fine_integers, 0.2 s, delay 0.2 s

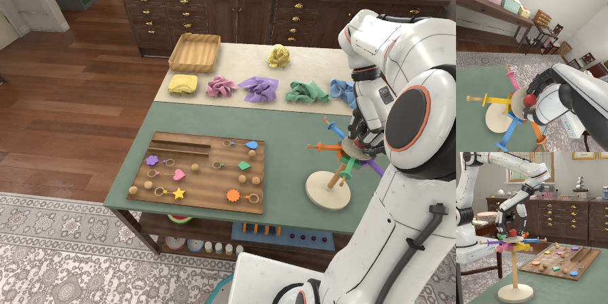R 532 -102 1085, 0 2 -100, -70 -71 -2, 38, tips 21 37 176, 34 96 177, 9 96 177, -14 58 91, -31 56 84. Base. Camera 15 175 1588, 60 15 -79, 25 -97 0
53153,-10205,108505,-28900,11829,71,3819,2147,3657,17646,3387,9619,17749,907,9592,17740,-1380,5760,9088,-3076,5599,8386,0,0,0

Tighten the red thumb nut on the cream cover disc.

52973,-10249,108633,-31292,-1778,-103,3830,2157,3617,17635,3386,9623,17747,906,9536,17696,-1380,5767,9315,-3024,5587,8397,-6,-4,1
